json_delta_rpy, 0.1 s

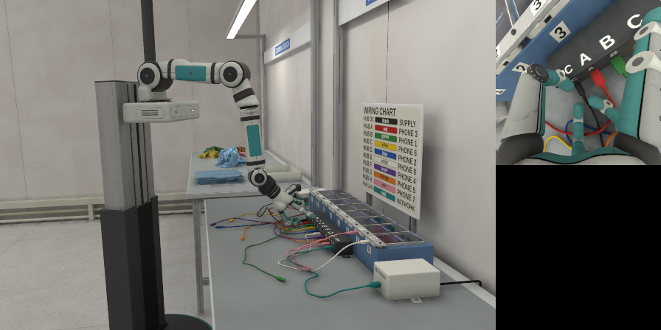R 662 34 878, 66 27 -71, -65 -27 -71, 33, tips 0 -25 133, 111 -36 131, 14 20 133, -14 20 133, -111 -36 131. Base. Camera 911 -1609 1366, -27 95 -16, 96 27 -3

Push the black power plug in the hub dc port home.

{"arm": {"position": {"x": -1.5, "y": -1.8, "z": 5.6}, "grip": 0.22}}
